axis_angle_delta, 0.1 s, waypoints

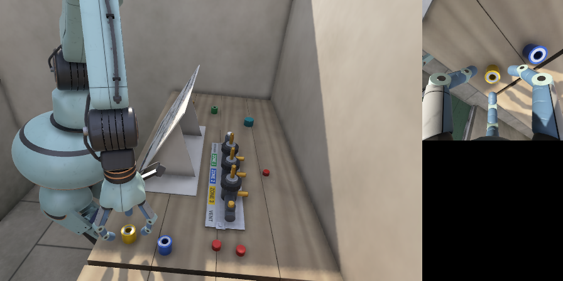R 205 -348 47, 0 0 -100, 29 -96 0, 63, tips 0 -39 146, 34 19 146, -35 20 147. Base. Camera 370 -713 521, 1 85 -53, 100 4 8

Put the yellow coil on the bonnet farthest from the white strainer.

position: 0.0 0.0 -1.4; rotation: -0.11 -0.29 -0.95 1.2; gripper: 6.3; thumb: 0.0 0.1 0.0; index: 0.0 0.0 0.0; middle: 0.0 0.0 0.0
